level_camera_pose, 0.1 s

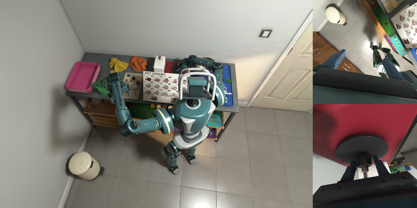R 159 1481 1336, -61 78 15, -24 0 -97, 52. L -279 1060 705, 0 100 0, 88 0 48, 110. Base. Camera 1578, -4 85 52, 100 4 0
R540870584439578515476500403052 L430765426500600500588500548110 B500500500

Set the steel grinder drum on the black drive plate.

R545865583439578515475500403052
